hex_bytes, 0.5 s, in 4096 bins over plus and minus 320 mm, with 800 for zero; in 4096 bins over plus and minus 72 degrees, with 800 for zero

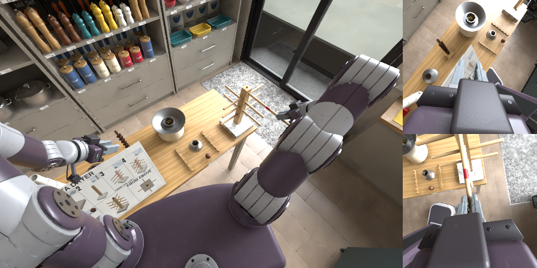R 366 646 499, -36 82 45, 79 2 61, 11. L -334 578 305, 27 80 54, 89 1 -45, 26. Base. Camera 965, 0 85 53, 100 0 0

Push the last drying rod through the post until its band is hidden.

97A8089147F47FA801E56800800800800800800B7F800800800
